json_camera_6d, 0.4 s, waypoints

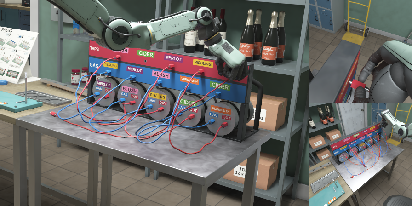R 284 -87 1652, 6 78 63, 82 32 -48, 3, tips 21 39 130, 25 69 132, 8 54 76, -13 52 67. Base. Camera 558, 7 -96 -25
{"arm": {"position": [0.284, -0.087, 1.652], "rotation": [0.570, -0.545, 0.614, 0.819, 0.320, -0.477], "gripper": 0.003, "thumb": [0.021, 0.039, 0.130], "index": [0.025, 0.069, 0.132], "middle": [0.008, 0.054, 0.076], "ring": [-0.013, 0.052, 0.067]}, "base": [0.000, 0.000, 0.000]}

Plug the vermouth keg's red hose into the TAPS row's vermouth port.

{"arm": {"position": [0.274, -0.080, 1.644], "rotation": [0.569, -0.569, 0.594, 0.819, 0.322, -0.476], "gripper": 0.011, "thumb": [0.021, 0.033, 0.129], "index": [0.025, 0.076, 0.132], "middle": [0.008, 0.053, 0.078], "ring": [-0.013, 0.051, 0.069]}, "base": [0.000, 0.000, 0.000]}
